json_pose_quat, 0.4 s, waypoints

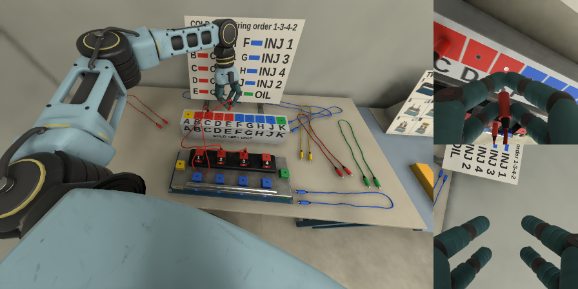R 510 -290 1238, 70 69 -21, 8 21 97, 30, tips 19 -23 131, 19 23 131, -19 23 131, -19 -23 131. L 540 173 991, -18 -21 -96, 74 -67 1, 0, tips 19 5 130, 19 -6 130, -19 -13 131, -19 11 130. Base. Head 25 58. Camera 116 28 1391, 48 22 -85, 42 -91 0
{"right": {"position": [0.510, -0.290, 1.238], "rotation": [0.269, 0.267, 0.730, 0.569], "gripper": 0.030, "thumb": [0.019, -0.023, 0.131], "index": [0.019, 0.023, 0.131], "middle": [-0.019, 0.023, 0.131], "ring": [-0.019, -0.023, 0.131]}, "left": {"position": [0.540, 0.173, 0.991], "rotation": [0.062, 0.906, 0.399, -0.126], "gripper": 0.000, "thumb": [0.019, 0.005, 0.130], "index": [0.019, -0.006, 0.130], "middle": [-0.019, -0.013, 0.131], "ring": [-0.019, 0.011, 0.130]}, "base": [0.000, 0.000, 0.000], "head": [0.430, 1.013]}

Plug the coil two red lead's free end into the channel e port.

{"right": {"position": [0.510, -0.289, 1.238], "rotation": [0.268, 0.269, 0.731, 0.567], "thumb": [0.019, -0.023, 0.130]}, "left": {"position": [0.544, 0.169, 0.956], "rotation": [0.078, 0.941, 0.306, -0.124], "thumb": [0.019, -0.004, 0.125], "index": [0.019, 0.009, 0.122], "middle": [-0.019, 0.006, 0.123], "ring": [-0.019, -0.006, 0.123]}}
